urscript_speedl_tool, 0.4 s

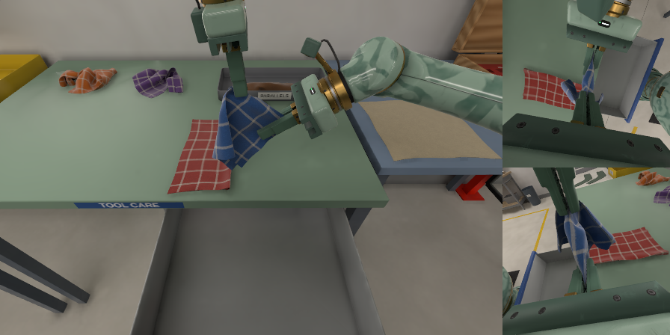R 26 274 362, -83 55 -1, -2 0 100, 4. L -18 186 361, 13 99 0, 2 0 -100, 3. Base. Head 0 46. Camera 1284, 0 72 69, 100 0 0

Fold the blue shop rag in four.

speedl(in_tool([-0.028, -0.064, -0.035, -0.02, -0.49, -0.01]), a=5) # right
rq_move(255) # right
speedl(in_tool([0.004, 0.068, 0.032, 0.01, 0.33, 0.00]), a=5) # left
rq_move(255) # left
set_base([0.000, 0.000, 0.000])
set_head([0.00, 0.00])
